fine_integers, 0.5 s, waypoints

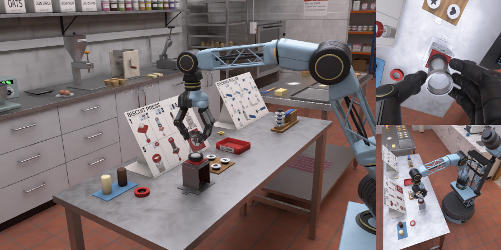R 714 109 212, -3 1 -100, -98 -22 2, 44, tips 0 -33 175, 30 28 177, 0 34 178, -30 28 177. Base. Camera 124 1245 661, 46 -84 -30, -88 -47 -3
71428,10911,21163,24418,-19603,-419,4383,0,-3310,17499,3034,2827,17715,0,3402,17806,-3034,2807,17715,0,0,0

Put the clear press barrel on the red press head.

71494,10950,21090,25412,-18549,8,4578,0,-3417,17505,3034,2902,17720,0,3503,17806,-3034,2838,17724,2,0,-3
